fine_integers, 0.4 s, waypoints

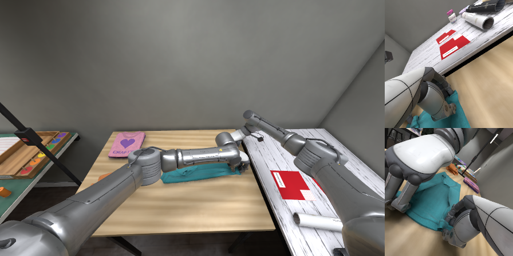R 694 -245 17, -1 10 -99, -11 99 10, 15, tips 17 38 132, 24 69 134, 7 70 134, -11 68 131. L 557 -256 18, 0 7 -100, -10 99 7, 21, tips 16 -34 133, 24 -71 135, 6 -71 134, -12 -69 131. Base. Camera 141 -5 676, 76 -2 -65, -3 -100 0
69446,-24518,1689,1727,-31258,-1588,1497,1675,3842,13196,2430,6876,13405,667,7042,13426,-1113,6838,13108,55717,-25595,1846,1651,-31342,-1150,2108,1588,-3371,13308,2438,-7055,13456,640,-7144,13438,-1158,-6922,13100,0,0,0

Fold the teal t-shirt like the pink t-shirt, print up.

69355,-24007,1493,1713,-31249,-1602,0,1612,4443,13052,2409,6343,13368,664,6657,13387,-1113,6613,13108,55593,-24918,1621,1657,-31317,-1159,529,1660,-4432,13054,2395,-6514,13312,640,-6739,13381,-1157,-6621,13099,-15,22,0
